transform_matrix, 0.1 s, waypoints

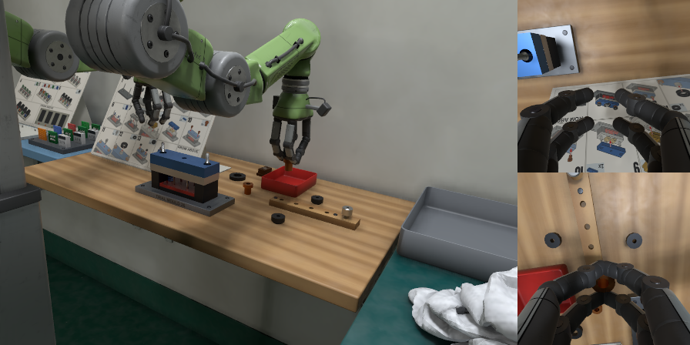R 487 -196 136, 1 0 -100, -99 13 -1, 0, tips 19 -3 146, 18 4 146, -18 3 145, -18 -3 145. L 465 214 165, 0 0 -100, 13 99 0, 22, tips 18 19 147, 18 -19 147, -18 -18 147, -18 19 147. Base. Camera -312 -575 388, 82 47 -32, 51 -86 7
right matrix: -0.128 -0.992 0.011 0.487 -0.992 0.128 -0.002 -0.196 0.001 -0.011 -1.000 0.136; gripper: 0.000; thumb: 0.019 -0.003 0.146; index: 0.018 0.004 0.146; middle: -0.018 0.003 0.145; ring: -0.018 -0.003 0.145
left matrix: -0.991 0.134 -0.002 0.465 0.134 0.991 0.004 0.214 0.002 0.003 -1.000 0.165; gripper: 0.022; thumb: 0.018 0.019 0.147; index: 0.018 -0.019 0.147; middle: -0.018 -0.018 0.147; ring: -0.018 0.019 0.147
base: 0.000 0.000 0.000

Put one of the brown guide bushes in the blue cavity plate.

right matrix: -0.136 -0.991 0.001 0.440 -0.991 0.136 -0.002 -0.108 0.001 -0.002 -1.000 0.169; thumb: 0.018 0.007 0.140; index: 0.018 -0.011 0.138; middle: -0.018 -0.011 0.138; ring: -0.018 0.011 0.138
left matrix: -0.991 0.134 -0.001 0.465 0.134 0.991 0.003 0.213 0.001 0.003 -1.000 0.165; gripper: 0.023; index: 0.018 -0.020 0.147; middle: -0.018 -0.019 0.147
